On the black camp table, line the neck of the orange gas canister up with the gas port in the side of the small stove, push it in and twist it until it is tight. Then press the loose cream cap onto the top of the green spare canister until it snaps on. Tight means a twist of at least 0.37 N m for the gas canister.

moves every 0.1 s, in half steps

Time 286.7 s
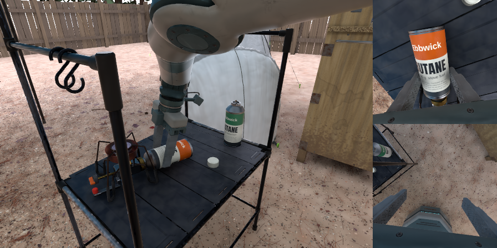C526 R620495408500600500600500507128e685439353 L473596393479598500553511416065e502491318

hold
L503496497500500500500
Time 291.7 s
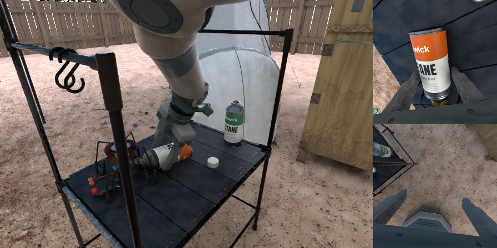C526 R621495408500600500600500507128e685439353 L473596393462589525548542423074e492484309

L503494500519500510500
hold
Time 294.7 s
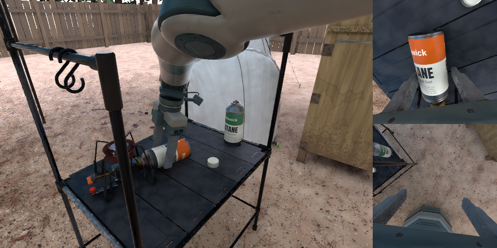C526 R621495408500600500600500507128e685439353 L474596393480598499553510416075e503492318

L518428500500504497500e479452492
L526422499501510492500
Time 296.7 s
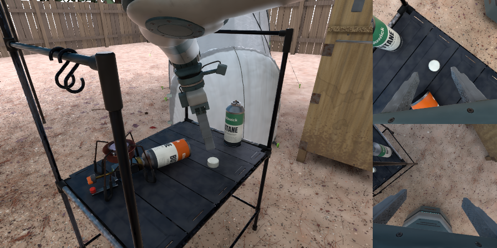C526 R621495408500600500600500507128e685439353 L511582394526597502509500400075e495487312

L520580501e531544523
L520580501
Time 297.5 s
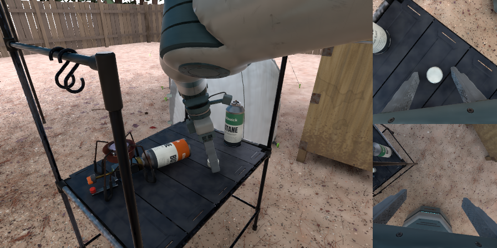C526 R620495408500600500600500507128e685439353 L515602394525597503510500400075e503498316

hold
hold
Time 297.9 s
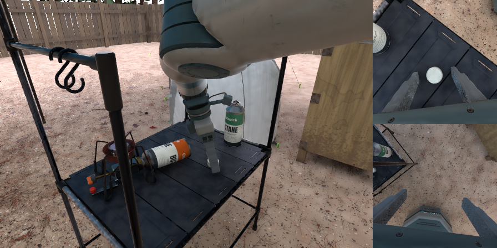C526 R621495408500600500600500507128e685439353 L515602394525597503510500400069e502498316

L502496499500500500460
L502496499500500500462
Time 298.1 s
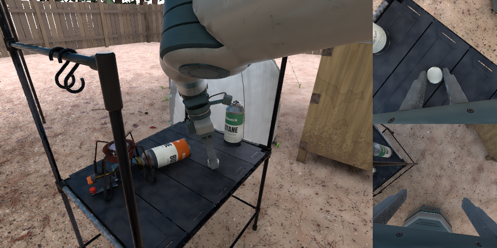C526 R620495408500600500600500507128e685439353 L516602394525597503510500400038e503498316

hold
hold
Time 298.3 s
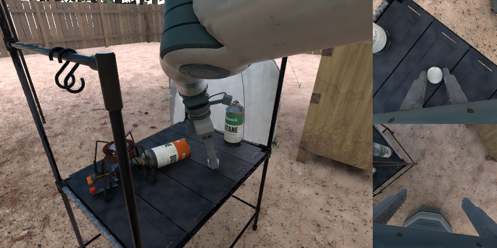C526 R620495408500600500600500507128e685439353 L516602394525597502510500400038e503498316

L503484500500498500500
L507458505500494500500
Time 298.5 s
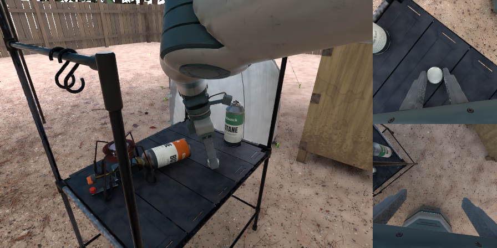C526 R620495408500600500600500507128e685439353 L516602394525597502510500401038e503498316

L516430518502490499500
L530408535502484499500e498452515
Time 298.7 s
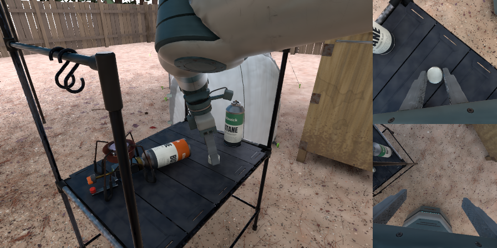C526 R620495408500600500600500507128e685439353 L516597396525597503513500401038e501495316

L542398551502480499500e511448528
L550392560499478498500e525448537
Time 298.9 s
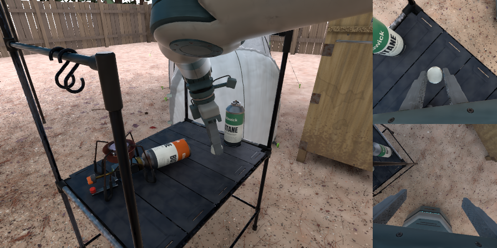C526 R620495408500600500600500507128e685439353 L519589399525597505518501402038e501490317

L551390564499478498500e531450539
L550388566499478498500e537452542
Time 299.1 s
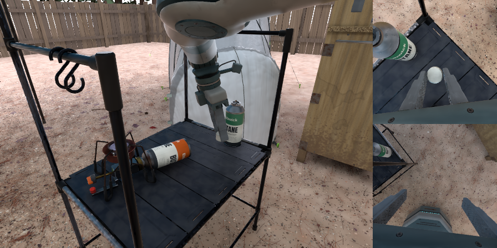C526 R621495408500600500600500507128e685439353 L524580405525596507524500403038e503486320

L547388565500476500500e538452541
L544386568500472500500e543452540
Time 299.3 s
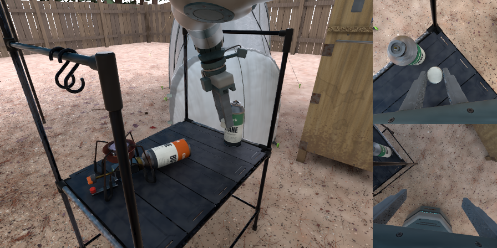C526 R620495408500600500600500507128e685439353 L527571410525596508531500405038e505481323

L544394571500468500500e551454543
L546408577500464500500
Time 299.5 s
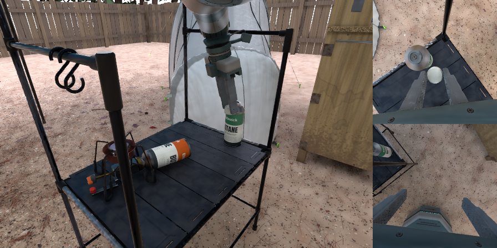C526 R620495408500600500600500507128e685439353 L531562416525596510539500408038e509477326

L546438574498464501500
L541472562500472503500
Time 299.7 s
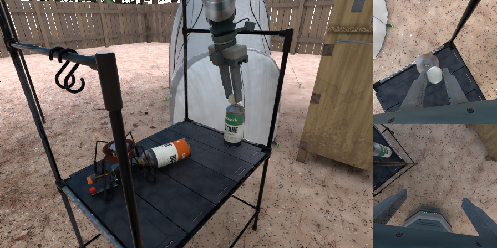C526 R621495408500600500600500507128e685439353 L535556423523596512549499413038e514474330

L530498540500480503500
L516504521
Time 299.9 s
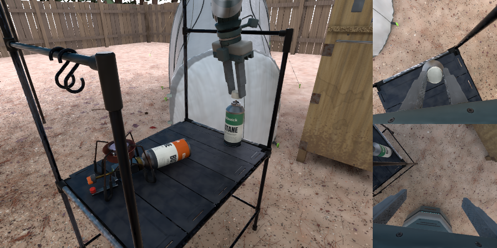C526 R621495408500600500600500507128e685439353 L538555427522597513554499416038e519475334

hold
hold
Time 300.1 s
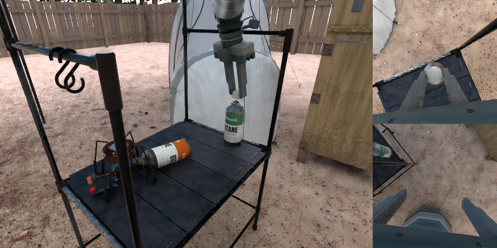C526 R620495408500600500600500507128e685439353 L538556428521597514556500417038e520475335

hold
L503498497
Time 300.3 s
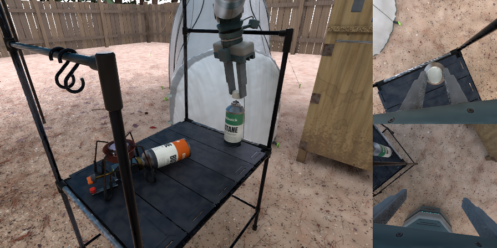C526 R620495408500600500600500507128e685439353 L538556428521597514556500417038e520475335

hold
hold
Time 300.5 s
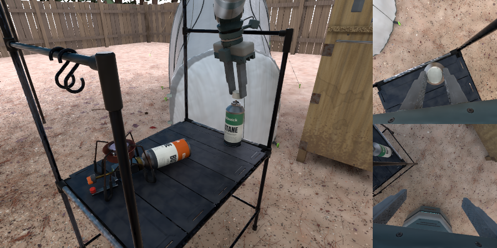C526 R620495408500600500600500507128e685439353 L538556428521597514556500417038e521475335

hold
L502498496
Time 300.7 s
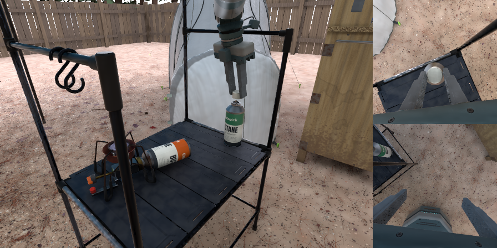C526 R621495408500600500600500507128e685439353 L538556428521597514556500417038e521475335

hold
hold
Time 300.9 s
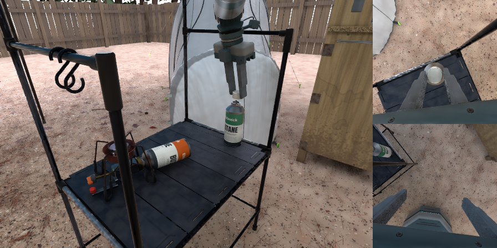C526 R621495408500600500600500507128e685439353 L538556428521597514556500417038e520475334

hold
L499506498
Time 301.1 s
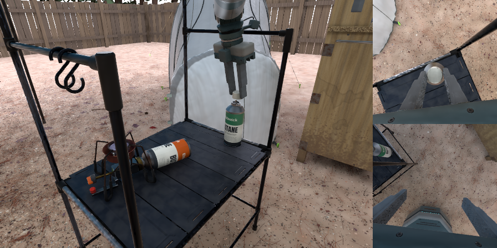C526 R620495408500600500600500507128e685439353 L538556428521597514556500417038e520475334

L496514498
L496522498
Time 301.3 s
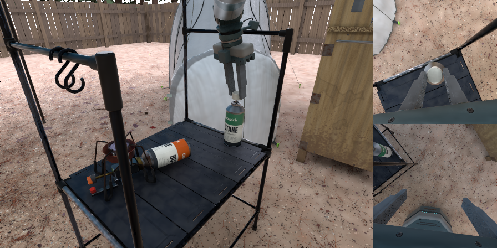C526 R620495408500600500600500507128e685439353 L538557428521597514556500417038e521476335

L497524497
L499524498
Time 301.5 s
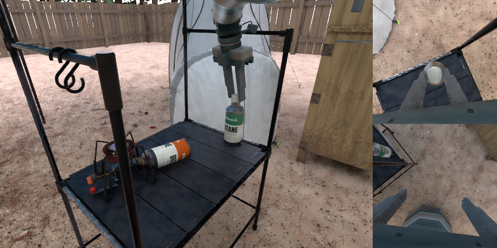C526 R620495408500600500600500507128e685439353 L537560428521597514556500417038e521477335

L500522497
L502520499
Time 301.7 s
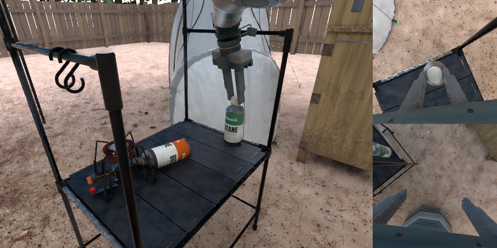C526 R620495408500600500600500507128e685439353 L537562428521597514556500417038e522479335

L502518499501500502500
L503524497
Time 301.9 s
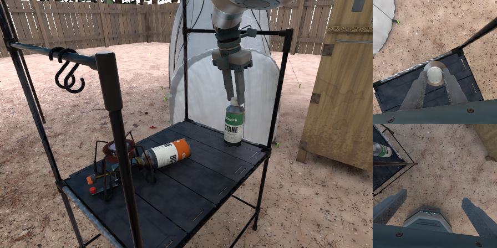C526 R621494408500600500600500507128e685439353 L537562428521597514556500417038e522479335

L503528497
L502528496498500501500
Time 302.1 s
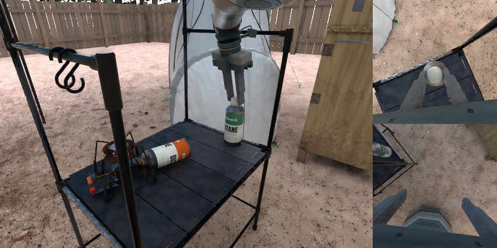C526 R621494408500600500600500507128e685439353 L537562428521597515556500417038e522480335

L502528499
hold
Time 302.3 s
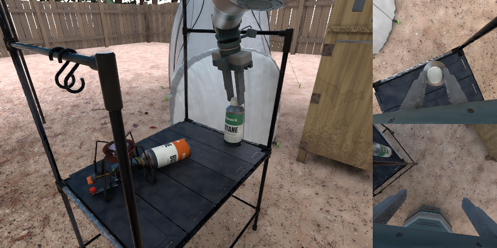C526 R621494408500600500600500507128e685439353 L537562428521597515556500417038e522480335

L502524499
L502514496
